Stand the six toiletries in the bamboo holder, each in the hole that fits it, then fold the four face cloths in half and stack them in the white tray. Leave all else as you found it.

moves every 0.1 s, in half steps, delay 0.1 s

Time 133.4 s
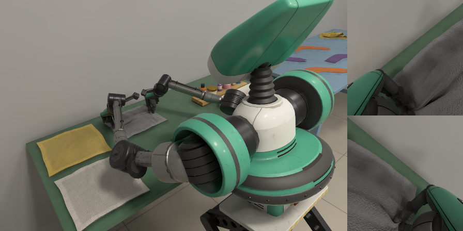C532 R461667532500600500437500578000t513543623i526549625m506563622r490542557l478542551e554628480 L419667499500600500563500422000t516466623i525452625m507454625r490459557l478459551e456630398

R503476503 L499476497
R504472501 L496472499
R502466501 L496466499
R501460503 L499460497
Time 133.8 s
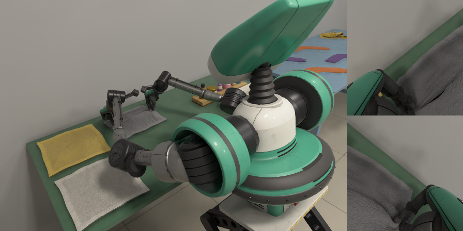C532 R461663532500600500437500578000t513543623i526549625m506563622r490543556l478542551e554627480 L419663499500600500563500422000t516466623i525452625m507454625r490457556l478458551e456628399

R501456503 L499456497
R504452501e501478511 L499452497
R504450501 L498450499
R503450503 L498450499
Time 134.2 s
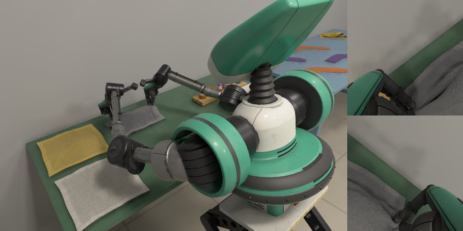C532 R461654532500600500437500578000t513543623i526549625m506563622r490543556l478542551e554624482 L419654499500600500563500422000t516466623i525452625m507454625r490457556l478458551e455625400

R501450503 L499450497
R502450501 L499450497
R502450501 L497450497
R502450501 L497452497
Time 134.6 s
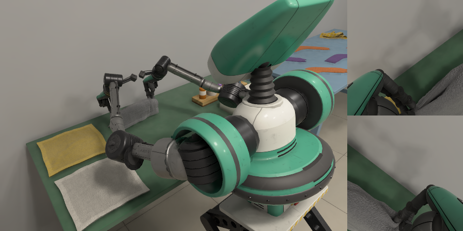C532 R461644532500600500437500578000t513543623i526549625m506563622r490543556l478542551e552619483 L419644499500600500563500422000t516466623i525452625m507454625r490457556l478458551e454621401

R502450501 L499452497
R504454501 L498454499
R503460503 L498460499
R503468503 L499468497
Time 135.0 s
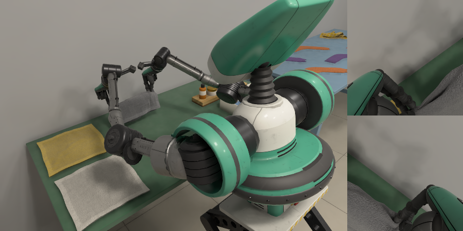C532 R461634532500600500437500578000t512544623i526549625m506563622r490543556l478542551e551614483 L419634499500600500563500422000t516466623i525452625m507454625r490457556l478458551e454616403

L499480497
R502492501
hold
hold
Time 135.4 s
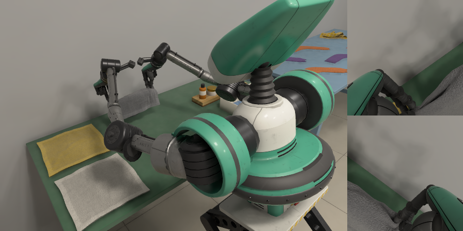C532 R461630532500600500437500578000t512544623i526549625m506563622r490543556l478542551e550612483 L419630499500600500563500422000t516466623i525452625m507454625r490457556l478458551e454614404

hold
hold
hold
hold
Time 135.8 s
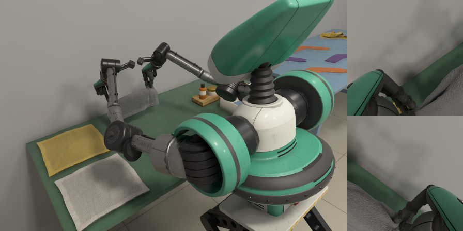C532 R461630532500600500437500578000t512544623i526549625m506563622r490543556l478542551e550612483 L419630499500600500563500422000t516466623i525452625m507454625r490457556l478458551e454614404

hold
hold
hold
hold
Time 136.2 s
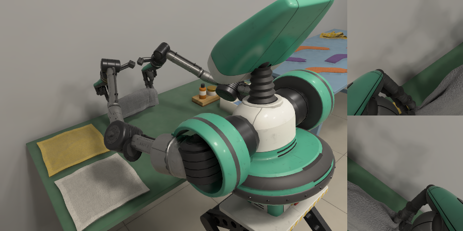C532 R461630532500600500437500578000t512544623i526549625m506563622r490543556l478542551e550612483 L419630499500600500563500422000t516466623i525452625m507454625r490457556l478458551e454614404

hold
hold
hold
hold
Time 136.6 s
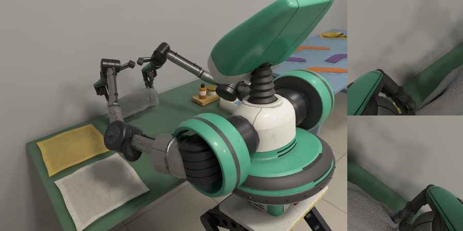C532 R461630532500600500437500578000t512544623i526549625m506563622r490543556l478542551e550612483 L419630499500600500563500422000t516466623i525452625m507454625r490457556l478458551e454614404

hold
hold
hold
hold
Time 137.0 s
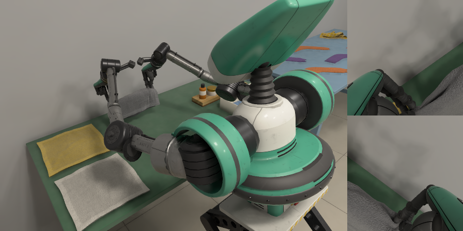C532 R461630532500600500437500578000t512544623i526549625m506563622r490543556l478542551e550612483 L419630499500600500563500422000t516466623i525452625m507454625r490457556l478458551e454614404

hold
hold
hold
hold
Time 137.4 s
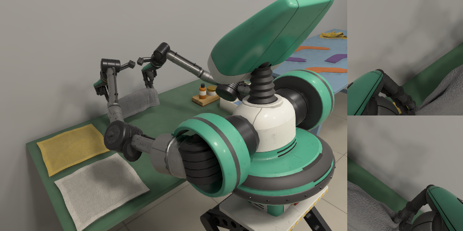C532 R461630532500600500437500578000t512544623i526549625m506563622r490543556l478542551e550612483 L419630499500600500563500422000t516466623i525452625m507454625r490457556l478458551e454614404

hold
hold
hold
hold
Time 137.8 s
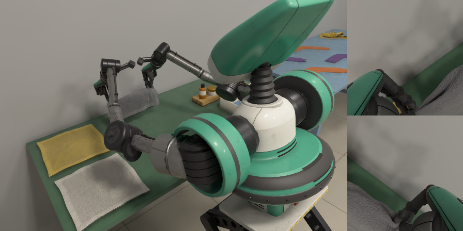C532 R461630532500600500437500578000t512544623i526549625m506563622r490543556l478542551e550612483 L419630499500600500563500422000t516466623i525452625m507454625r490457556l478458551e454614404

hold
hold
hold
hold
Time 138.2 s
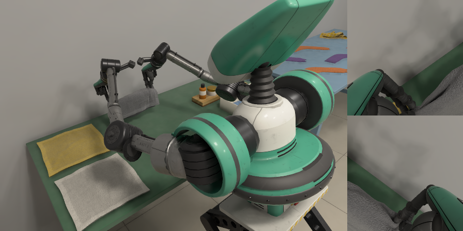C532 R461630532500600500437500578000t512544623i526549625m506563622r490543556l478542551e550612483 L419630499500600500563500422000t516466623i525452625m507454625r490457556l478458551e454614404

hold
hold
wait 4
R509496499 L504498495
R516494495 L511496491
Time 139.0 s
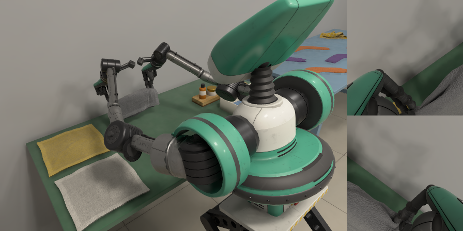C532 R461630532500600500437500578000t512544623i526549625m506563622r490543556l478542551e550612483 L419630499500600500563500422000t516466623i525452625m507454625r490457556l478458551e454614404

R526494491 L521494488
R533494489500502500500 L526494483
R541492483 L533492481
R548492479e542526519 L541492477e491512481
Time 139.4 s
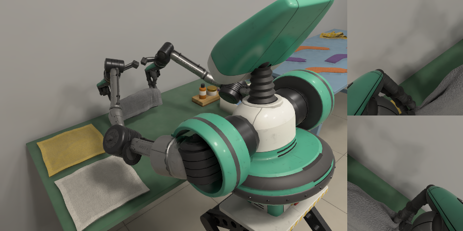C532 R466629529500600500438500578000t512544623i526549625m506563622r490543556l478542551e554616485 L424630497500600500563500422000t516466623i525452625m507454625r490457556l478458551e453617402

R555490477e555520525 L550490474
R563488473e559516527 L556490469
R566490470 L558490468498502499500
R566488470 L558488468
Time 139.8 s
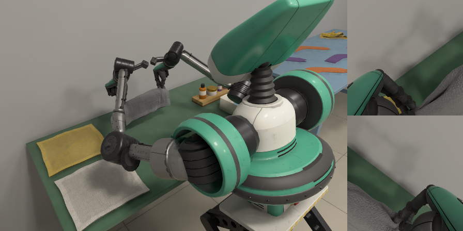C532 R477628524500600500438499578000t512544623i526549625m506563622r490543556l478542551e564621490 L435628492500600500563500422000t516466623i525452625m507454625r490457556l478458551e452620398

R565490472 L558488468
R565490472501502498500 L558488468
R565490472 L558490468
R566488470 L558488468
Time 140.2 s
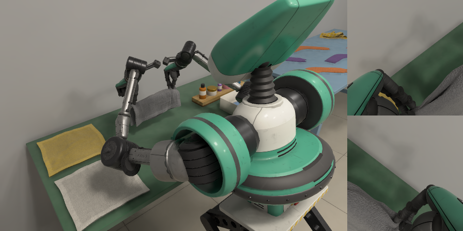C532 R489626518500600501438499579000t512544623i526549625m506563622r490543556l478542551e574626492 L446626486500600500562500422000t516466623i525452625m507454625r490457556l478458551e452623396

R566488470 L558488468
R565488472e548508507 L558488468500502500500
R565488472e558494514 L558490468e497498497
R566488470498502499500e567480519 L558490468e487482494
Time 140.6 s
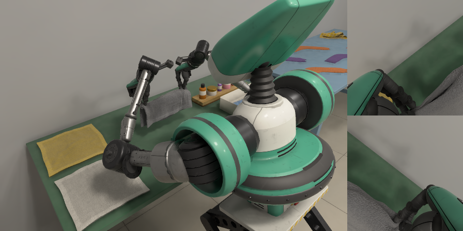C532 R503624511499600501438499579000t513544623i526549625m506563622r490543556l478542551e583629493 L460624480500600501562501421000t516466623i525452625m507454625r490457556l478458551e453626395

R566488470e574472519 L558488468e483470495
R563488472e575466515 L558488470e483464495
R558488474501500498500e570466509 L553490472498502499500e485466495
R553490477t507530484e563468505 L544492474e488468498
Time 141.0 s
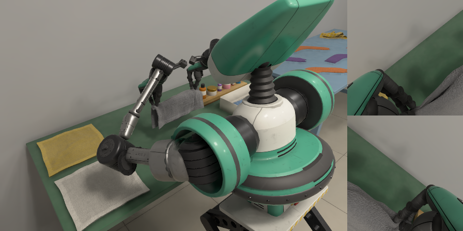C532 R516622505499600500439499579000t512544623i526549625m506563622r490543556l478542551e598625496 L473622474500600501561501421000t516466623i525452625m507454625r490457556l478458551e450621394

R544492480e556468503 L536494478e490472499
R536494484e547470502 L531494480e490472499
R528494490e538474499 L521494486e492474498
R521496492i491481491e530480499 L514496490e494482498
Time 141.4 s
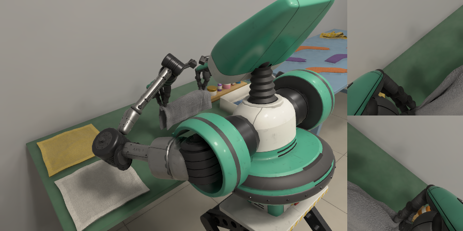C532 R524621501500600501439499579000t513544623i526550626m506563622r490543556l478542551e610618497 L481620470500600500561500421000t516466623i525452625m507454625r490457556l478458551e448615394

L506498494e496488499
hold
hold
L499498497
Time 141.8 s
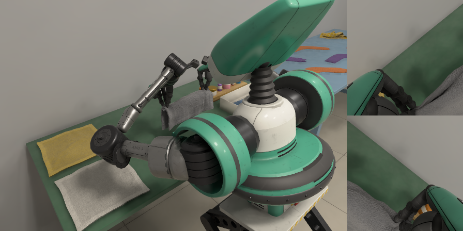C532 R526621500500600500439500579000t512544623i526550626m506563622r490543556l478542551e613616497 L482620469500600500561500421000t516466623i525452625m507454625r490457556l478458551e447613394

hold
B499498500
R504498501 B498493500
B497486500
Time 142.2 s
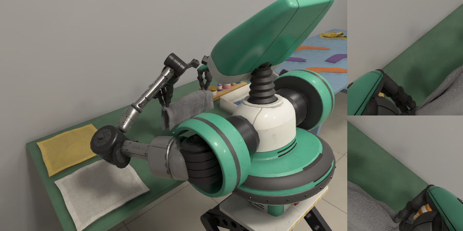C532 R526620500500600500439500579000t512544623i526550626m506563622r490543556l478542551e613616497 L482620469500600500561500421000t516466623i525452625m507454625r490457556l478458551e447613394

B496480500
B494474500
B493469500
B492464500
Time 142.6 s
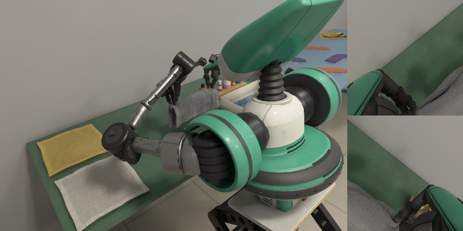C532 R533620504500600500439500579000t512544623i526550626m506563622r490543556l478542551e620616501 L490620473501600500561500421000t516466623i525452625m507454625r490457556l478458551e454613397

B491460500
B490455500
B489451499
B488448499
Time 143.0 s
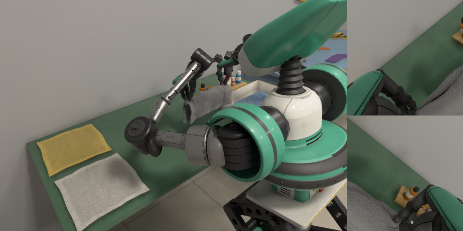C532 R551620512500600500439500579000t512544623i526550626m506563622r490543556l478542551e636616508 L508620481501600500561500421000t516466623i525452625m507454625r490457556l478458551e470613405

B487446500
B487444500
B487443500
B487443500
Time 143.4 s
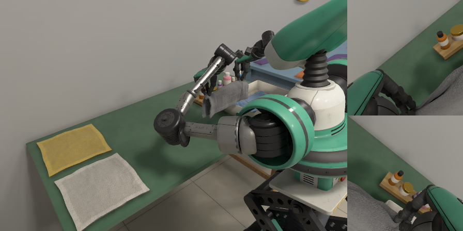C532 R573620523500600500439500579000t512544623i526550626m506563622r490543556l478542551e658616518 L530620492500600500561500421000t516466623i525452625m507454625r490457556l478458551e491613415

B487443500
B487443499
B488445499
B488447500
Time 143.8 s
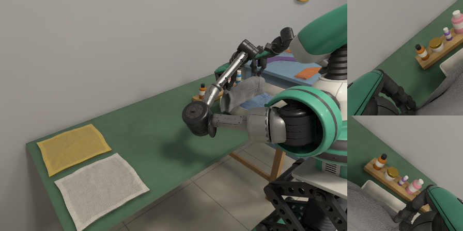C532 R596620534500600500439500579000t512544623i526550626m506563622r490543556l478542551e680616529 L552620503500600500561500421000t516466623i525452625m507454625r490457556l478458551e514613426

B489450500
B489454500
B490458499
B491462500
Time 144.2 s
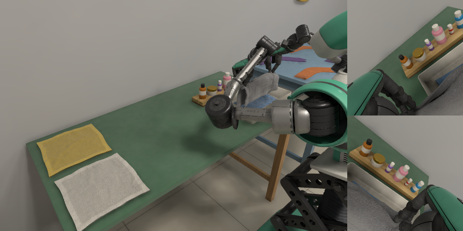C532 R616621543500600500439500579000t512544623i526550626m506563622r490543556l478542551e700616538 L572620512500600500561500421000t516466623i525452625m507454625r490457556l478458551e534613436

B493467500
B494473500
B495478500
B496484500
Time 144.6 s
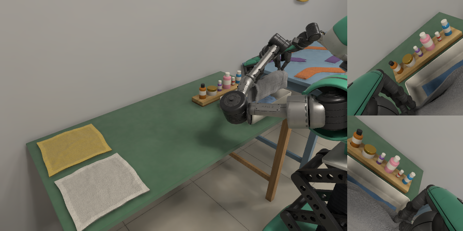C532 R628621549500600500439500580000t512544623i526550626m506563622r490543556l478542551e714616545 L584620518500600500561500421000t516466623i525452625m507454625r490457556l478458551e547613442

B498491500
hold
hold
hold
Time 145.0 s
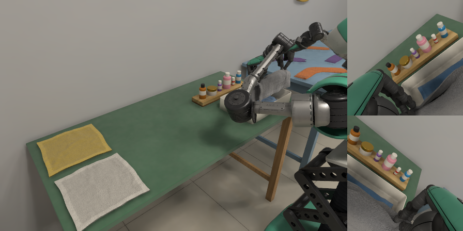C532 R631620550500600500439500580000t512544623i526550626m506563622r490543556l478542551e718616547 L587620519500600500561500421000t516466623i525452625m507454625r490457556l478458551e551613444

hold
hold
R502500501500500500500 L502498501
hold
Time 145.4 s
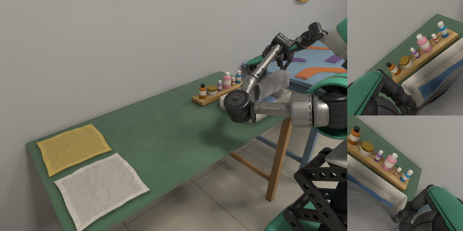C532 R631620550500600500439500580000t512544623i526550626m506563622r490543556l478542551e718616547 L587620519500600500561500421000t516466623i525452625m507454625r490457556l478458551e551613444

hold
L499500497
hold
hold
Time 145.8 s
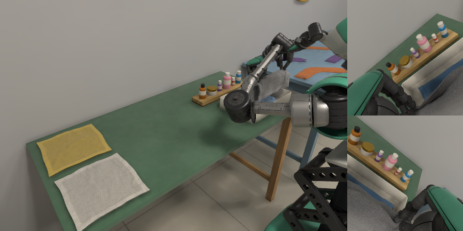C532 R631621550500600500439500580000t512544623i526550626m506563622r490543556l478542551e717616547 L587620519500600500561500421000t516466623i525452625m507454625r490457556l478458551e551613444

hold
hold
hold
hold
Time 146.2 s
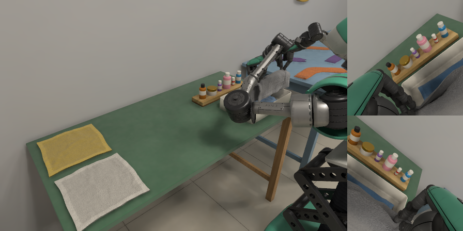C532 R631621550500600500439500580000t512544623i526550626m506563622r490543556l478542551e718616547 L587620519500600500561500421000t516466623i525452625m507454625r490457556l478458551e551613444

hold
hold
hold
hold
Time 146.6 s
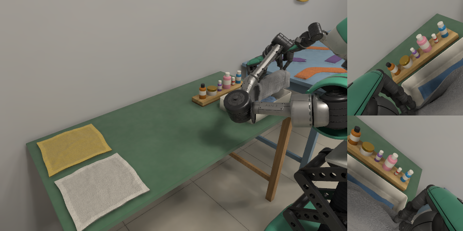C532 R631621550500600500439500580000t512544623i526550626m506563622r490543556l478542551e717616547 L587620519500600500561500421000t516466623i525452625m507454625r490457556l478458551e551613444

hold
hold
hold
hold
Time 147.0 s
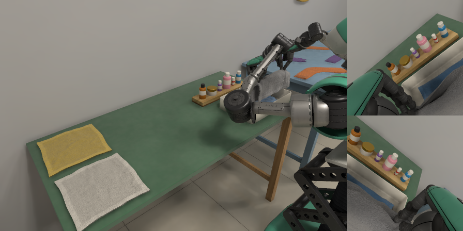C532 R631621550500600500439500580000t512544623i526550626m506563622r490543556l478542551e717616547 L587620519500600500561500421000t516466623i525452625m507454625r490457556l478458551e551613444

hold
hold
hold
hold
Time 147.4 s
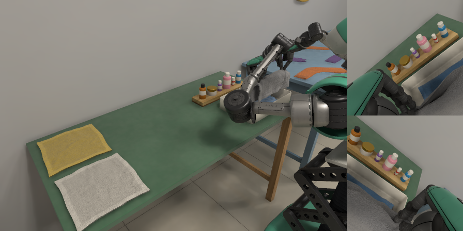C532 R631621550500600500439500580000t512544623i526550626m506563622r490543556l478542551e717616547 L587620519500600500561500421000t516466623i525452625m507454625r490457556l478458551e551613444

hold
hold
hold
hold
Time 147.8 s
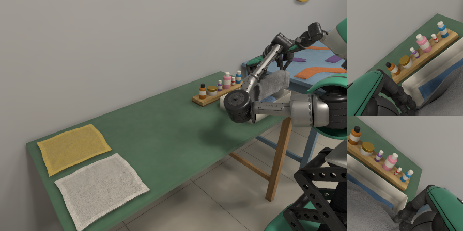C532 R631621550500600500439500580000t512544623i526550626m506563622r490543556l478542551e717616547 L587620519500600500561500421000t516466623i525452625m507454625r490457556l478458551e551613444

hold
hold
hold
hold
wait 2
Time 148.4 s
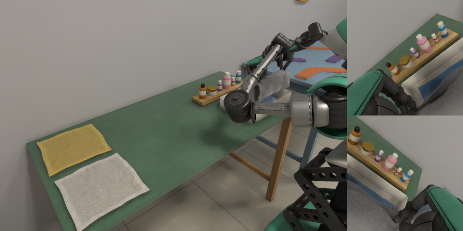C532 R631621550500600500439500580000t512544623i526550626m506563622r490543556l478542551e717616547 L587620519500600500561500421000t516466623i525452625m507454625r490457556l478458551e551613444

hold
hold
R502504501 L498506499
R501514503 L498514499e493494489
R503524505 L498526499e488488484
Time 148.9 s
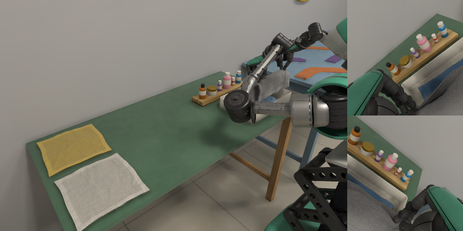C532 R631621550500600500439500580000t512544623i526550626m506563622r490543556l478542551e718616547 L587621519500600500561500421000t516466623i525452625m507454625r490457556l478458551e551613444

R503532505 L498532499e487484481
R503536505 L498534499e487486481
R501536503 L498534499e493496483
R501536503 L498536499
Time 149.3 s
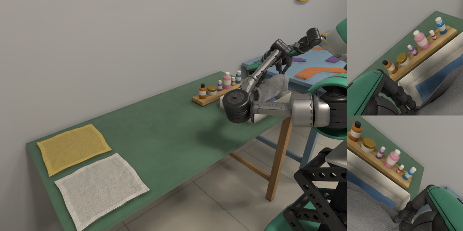C532 R630626551500600500439500579000t512544623i526550626m506563622r490543556l478542551e721618545 L587626520500600500561500421000t516466623i525452625m507454625r490457556l478458551e549610441

R501534503 L499536497
R501536503 L499538497
R501534504 L496534501
R496532511 L489530509
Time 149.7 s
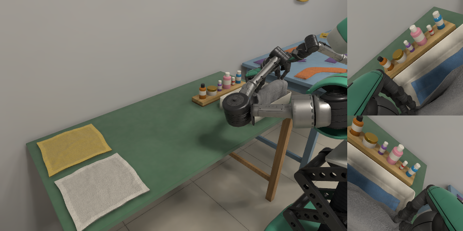C532 R630635551500600500439500579000t512544623i526550626m506563622r490543556l478542551e724620544 L587635520500600500561500421000t516466623i525452625m507454625r490457556l478458551e548613438

R490526518 L485524516
R484520524 L481520521
R483518526 L480520523
R483520526 L480520523
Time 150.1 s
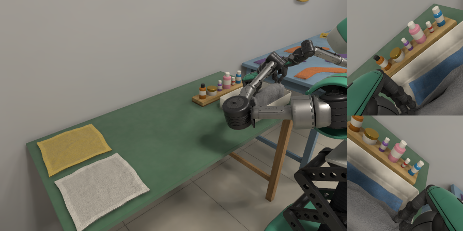C532 R628641554500600500439500579000t512544623i526550626m506563622r490543556l478542551e723622543 L584640523500600500561500421000t516466623i525452625m507454625r490457556l478458551e549615438

R483520526 L480522523
R484520524 L479522521
R486522525 L481522521
R484524524 L481522521
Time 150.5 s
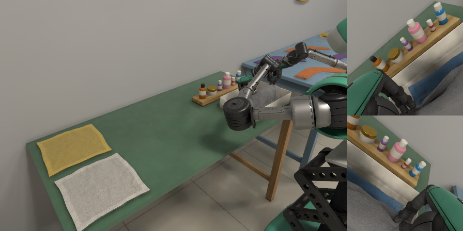C532 R624645559500600500439500579000t512544623i526550626m506563622r490543556l478542551e721624543 L581645528500600500561500421000t516466623i525452625m507454625r490457556l478458551e550617438

R486524525 L481524521
R487524523 L481524519
R487524523 L481524519
R485524522 L481524519
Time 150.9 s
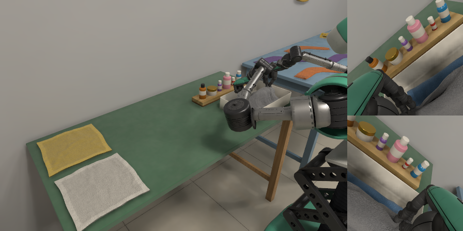C532 R620651563500600499439500579000t512544623i526550626m506563622r490543556l478542551e718626543 L577650533500600500561500421000t516466623i525452625m507454625r490457556l478458551e551619439

R487524523 L481524519
R487524523 L481524519
R487524523 L481524519
R487522521 L484522518
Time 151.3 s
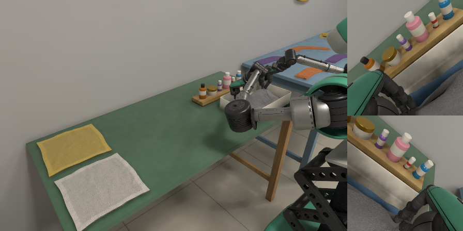C532 R617656568500600500439500579000t512544623i526550626m506563622r490543556l478542551e715629542 L573655537500600500561500421000t516466623i525452625m507454625r490457556l478458551e552620440

R490518518 L485518514
R494512513 L489512509
R497508510 L492508506
L495504503
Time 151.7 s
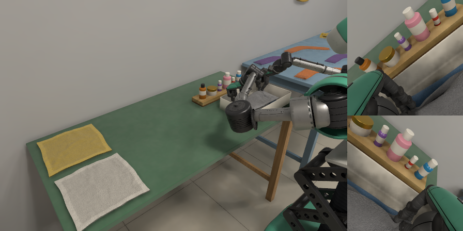C532 R614660571500600500439500579000t512544623i526550626m506563622r490543556l478542551e713630542 L571659540500600500561500421000t516466623i525452625m507454625r490457556l478458551e553622442

L496502501
R501498503
hold
Rt507529484i492481491 Lt503467486i493517492
R501498504t506519490i495490495m500498499r500500502l500499501 L496498501t502476491i496509496m499507494r500501502l500501501
